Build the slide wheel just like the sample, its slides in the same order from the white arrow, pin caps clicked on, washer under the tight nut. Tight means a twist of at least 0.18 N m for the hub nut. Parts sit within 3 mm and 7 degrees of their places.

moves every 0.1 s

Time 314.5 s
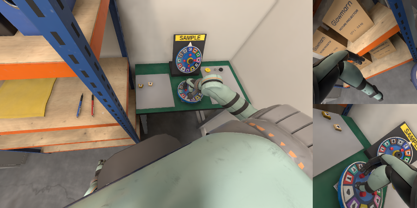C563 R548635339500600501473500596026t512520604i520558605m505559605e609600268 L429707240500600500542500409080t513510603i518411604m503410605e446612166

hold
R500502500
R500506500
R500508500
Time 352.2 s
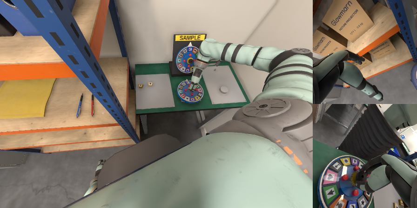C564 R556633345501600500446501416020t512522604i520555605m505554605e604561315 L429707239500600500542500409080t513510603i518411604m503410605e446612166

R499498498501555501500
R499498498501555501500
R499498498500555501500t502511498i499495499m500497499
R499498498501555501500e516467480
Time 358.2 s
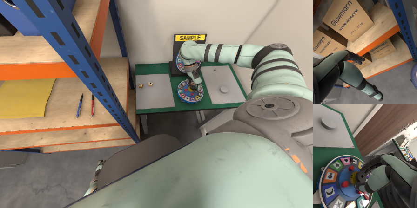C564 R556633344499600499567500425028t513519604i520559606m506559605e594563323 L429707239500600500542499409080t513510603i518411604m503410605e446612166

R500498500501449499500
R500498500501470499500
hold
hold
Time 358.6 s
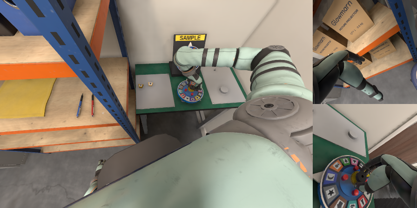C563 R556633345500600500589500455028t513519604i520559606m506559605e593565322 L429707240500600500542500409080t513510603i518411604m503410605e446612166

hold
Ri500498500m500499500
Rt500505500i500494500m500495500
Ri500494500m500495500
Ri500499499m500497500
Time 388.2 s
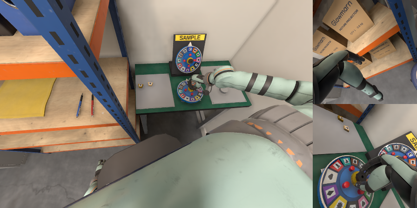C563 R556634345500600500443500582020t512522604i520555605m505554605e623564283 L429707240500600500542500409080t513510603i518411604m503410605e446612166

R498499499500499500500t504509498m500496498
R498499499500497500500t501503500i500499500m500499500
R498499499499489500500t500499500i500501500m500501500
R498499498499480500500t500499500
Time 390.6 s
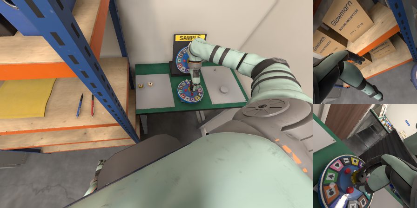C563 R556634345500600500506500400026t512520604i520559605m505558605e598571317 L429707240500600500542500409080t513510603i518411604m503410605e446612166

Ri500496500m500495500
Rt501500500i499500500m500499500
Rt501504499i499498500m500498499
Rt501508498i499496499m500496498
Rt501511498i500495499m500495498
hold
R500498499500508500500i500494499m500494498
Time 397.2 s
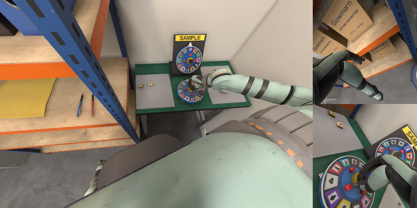C563 R556635345500600501458500591021t511522604i520553605m506557605e623569282 L429707240500600500542500409080t513510603i518411604m503410605e446612166

R500499500500521500500t505525491m499485494
R500499500500524500500
R501499500500525499500
R501499500499519499500t511525490
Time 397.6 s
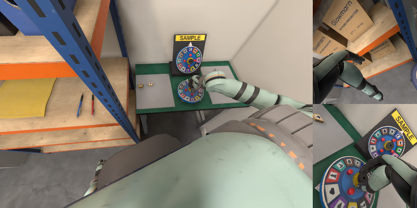C563 R556635345500600501491499600020t506523604i521553605m507558606e619582279 L429707240500600500542500409080t513510603i518411604m503410605e446612166

R500499499499509500500
hold
R499499499t513525491i497488496m498484493
hold
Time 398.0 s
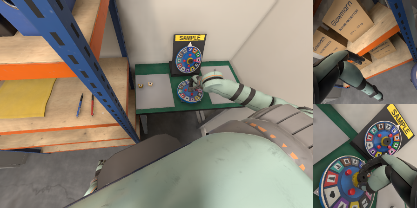C563 R556635345500600501499499600020t507523603i520553605m506558606e617584279 L429707240500600500542500409080t513510603i518411604m503410605e446612166

Rt507513497i499494498m499491497
Rt499500500i501500500m501500500
Rt500499500i501501500m501501500
Rt500499500i500502500m501502500
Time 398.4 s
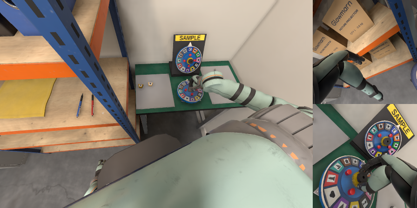C563 R556635345500600500499500600022t506521604i521554605m506558606e617584279 L429707240500600500542500409080t513510603i518411604m503410605e446612166

Rt501498500i500503500m500503500
Rt501497500i500503500m500504500
Rt503494500i499508500m499506500
Rt504496501i499506500m499503500
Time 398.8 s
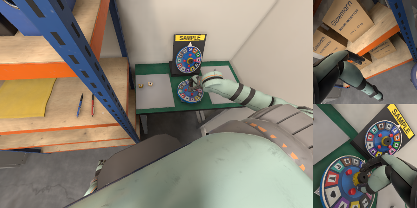C563 R556635345500600500499500600030t507518604i521559605m506563606e617584279 L429707240500600500542500409080t513510603i518411604m503410605e446612166

Rt504498501m499500500
Rt503500500
Rt502500500
hold
Rt501500500
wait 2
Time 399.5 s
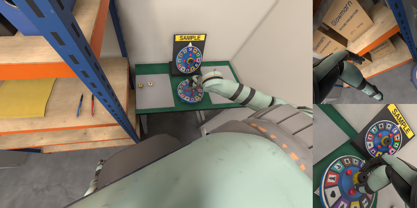C563 R556635345500600500499500600034t512516604i520563605m505563606e617584279 L429707240500600500542500409080t513510603i518411604m503410605e446612166

R500498500500499500500
R500498500500497500500
R499497499500489500500
R500497499500479500500
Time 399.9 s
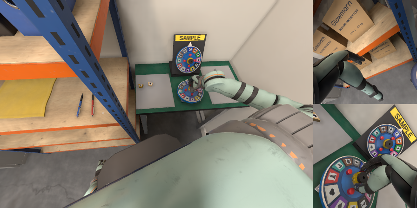C563 R556634345500600500487500599034t512516604i520563605m505563606e619581279 L429707240500600500542500409080t513510603i518411604m503410605e446612166

R500498499500465500500
R500498500500455500500
R500497501500470500500
R500497501500490501500
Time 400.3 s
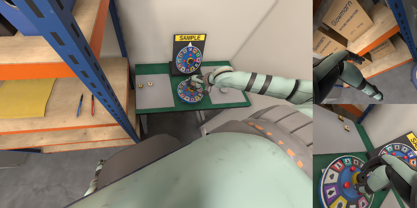C563 R556634345501600500443500582034t512516604i520563605m505563606e623563284 L429707240500600500542500409080t513510603i518411604m503410605e446612166

hold
hold
Rt500502500i500498500m500496499
Rt500504500i500495500m500494499
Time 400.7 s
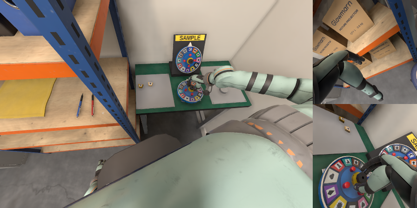C563 R556634345500600500442500582032t512517604i520562605m505561605e623562285 L429707240500600500542500409080t513510603i518411604m503410605e446612166

Rt500504500m500494500
Rt500504500i500495500m500495500
Rt500504500i500495500m500496500
Ri500495500m500499500
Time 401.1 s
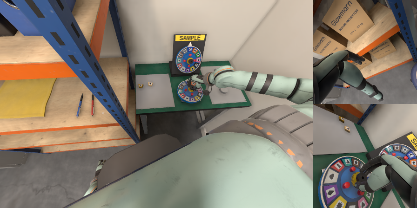C563 R556634345500600500442500582023t513521604i520555605m505556606e623562285 L429707240500600500542500409080t513510603i518411604m503410605e446612166

Rt500499500i500495500
Rt500501500i500499500m500499500
Rt501511498i499496499m500494498
Rt502521494i498492497m499490496
R500499499500501500500
R499500500500506500500t502520494i499490497m499489496
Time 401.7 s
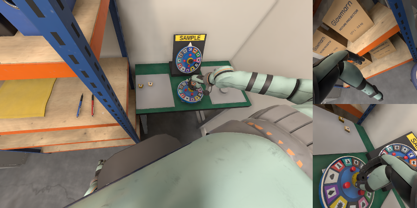C563 R556634345500600500444500583019t512523604i520553605m505555605e623562285 L429707240500600500542500409080t513510603i518411604m503410605e446612166

R500500500500512499500t502521493m500488495
R500501500500519499500t503524492i499489497m500487495
R500501500500525500500t504526490i498488496m499485494
R501500500501527500500t506527490m499485494
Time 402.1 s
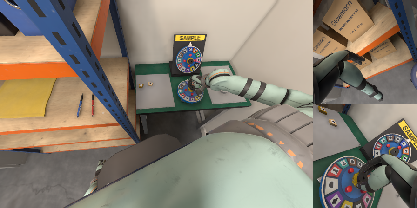C563 R556634345500600500472500596018t508523604i521551605m505556606e622572281 L429707240500600500542500409080t513510603i518411604m503410605e446612166

R501501500501526500500t508526490i497490496m499484493
R500500500500516500500t510526490
R501500500
Rt513526490
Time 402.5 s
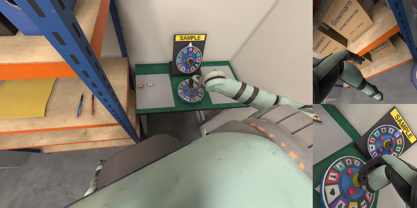C563 R556634345500600500490500599017t506524604i521551605m506556606e619581279 L429707240500600500542500409080t513510603i518411604m503410605e446612166

hold
R500499500500500500500t514526490i497489496
hold
Rt515526490
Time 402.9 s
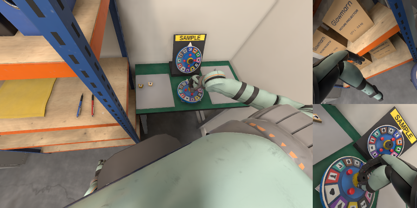C563 R555634345500600500489500599018t507524604i521551605m505556606e619581279 L429707240500600500542500409080t513510603i518411604m503410605e446612166

hold
R499499500500500500500
hold
Rt515527489
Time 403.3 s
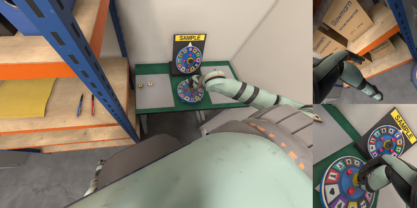C563 R555634345500600500489500599018t508523604i521551605m505556606e619581279 L429707240500600500542500409080t513510603i518411604m503410605e446612166

hold
Rt513526490
Rt507513496i498495498m500492497
Rt499500500i500501500m500500501
Rt499499500m500501500
Rt500499500i500502500m500502500
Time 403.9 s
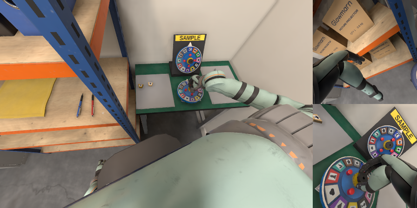C563 R555634345500600500489500599022t508521604i521553605m505558606e619581279 L429707240500600500542500409080t513510603i518411604m503410605e446612166

Rt501499500i500502500m500502500
Rt501498500i500503500m500503500
Rt503494500i500510500m500507499
Rt504494500i499509500m500505499
Rt503497500i499506500m500502499
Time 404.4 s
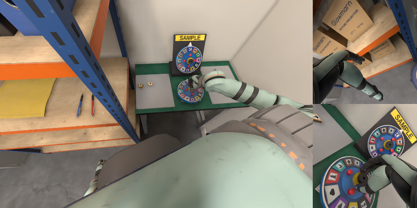C563 R555634345500600500489500599034t510516604i521561605m505564605e619581279 L429707240500600500542500409080t513510603i518411604m503410605e446612166

Rt502500500m500499500
hold
hold
R501483499500501499500
R504468496500499499500
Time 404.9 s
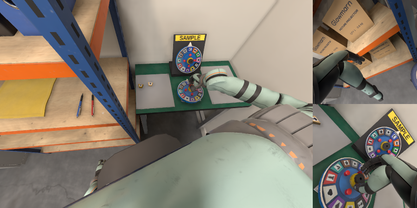C563 R556631345500600500490500599034t512516604i520563605m505563605e619579280 L429707240500600500542500409080t513510603i518411604m503410605e446612166

R512464486499488500500
R518465475499478500500e524444471
R522471466500475500500e519450456
R525479463500475500500e513461447 Le501500500
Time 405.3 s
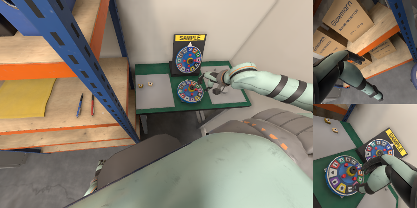C563 R564616333500600500459500591034t512516604i520563605m505563605e628558268 L429707240500600500542500409080t513510603i518411604m503410605e446612166

R522484469500479499500e506480450
R517488477500485499500e501497459
R510494488499492500500e500501476
R503498497499497500500
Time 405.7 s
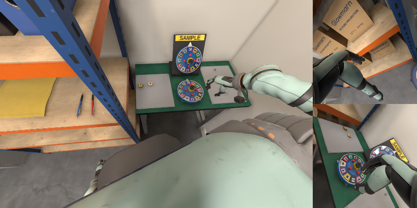C563 R571612325500600500442500582034t512516604i520563605m505563605e630554251 L429707240500600500542500409080t513510603i518411604m503410605e446613167

hold
hold
R499498500
hold
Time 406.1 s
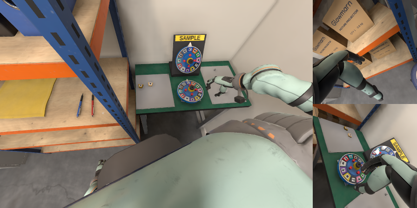C563 R571613325500600499442501582034t512516604i520563605m505563605e630554251 L429707240500600500542500409080t513510603i518411604m503410605e446613167

hold
hold
hold
hold
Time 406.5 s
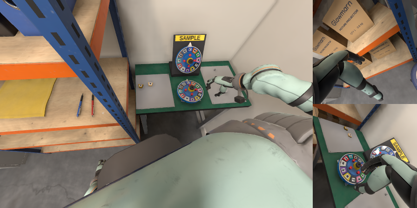C563 R571613325500600499442501582034t512516604i520563605m505563605e630554251 L429707240500600500542500409080t513510603i518411604m503410605e446613167

hold
hold
hold
hold
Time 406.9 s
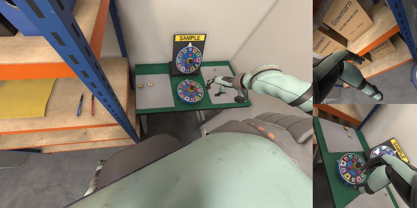C563 R571613325500600499442501582034t512516604i520563605m505563605e630554251 L429707240500600500542500409080t513510603i518411604m503410605e446613167

done
